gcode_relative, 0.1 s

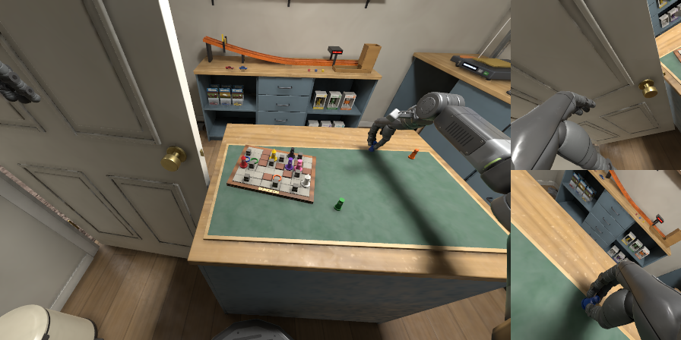R 622 -530 911, 0 0 -100, 100 3 0, 6, tips 16 36 124, 24 57 125, 6 57 126, -9 40 62, -21 40 56. L 428 322 1190, 0 0 -100, -100 0 0, 96, tips 15 12 123, 21 -106 124, 4 -106 125, -13 -107 122, -28 -104 102. Base. Camera 123 -13 1329, 70 -10 -70, -13 -99 1

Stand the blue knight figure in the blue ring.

T1 G91 G1 X0.3 Y14.7 Z14.7 A0.0 B0.0 C1.9 S0.0
T1 M100 (ring) 0.0 0.0 -1.2
T1 M100 (little) -0.2 0.0 -1.1
